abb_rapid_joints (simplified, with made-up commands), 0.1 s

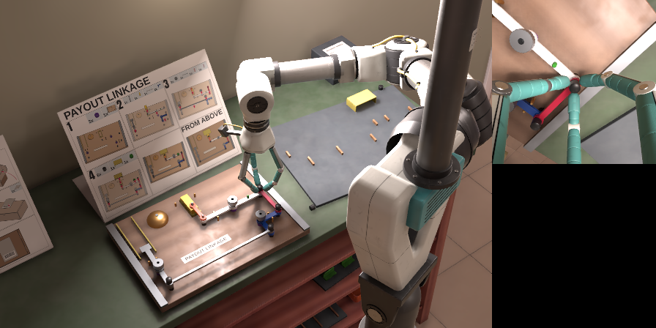R joints 59 46 -70 98 -112 89 -38, 486 -173 59, -1 0 -100, -7 -100 0, 15, tips 0 -13 200, 13 7 200, -12 7 200. Torso joints 471. Base. Camera -371 800 1395, 49 -53 -70, -76 -65 -4
MoveAbsJ [58.5,45.9,-69.9,97.5,-111.7,89.5,-38.3], v10, fine, tool0;
g_MoveTo 14.9;
Set_thumb [0.0,-12.7,199.6];
Set_index [12.6,7.2,199.6];
Set_middle [-12.4,7.0,199.8];
Set_torso [470.9];
Set_base [0.0,0.0,0.0];

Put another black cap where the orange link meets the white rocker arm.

g_MoveTo 19.5;
Set_thumb [0.0,-15.6,199.6];
Set_index [13.6,7.8,199.6];
Set_middle [-13.3,7.4,199.8];
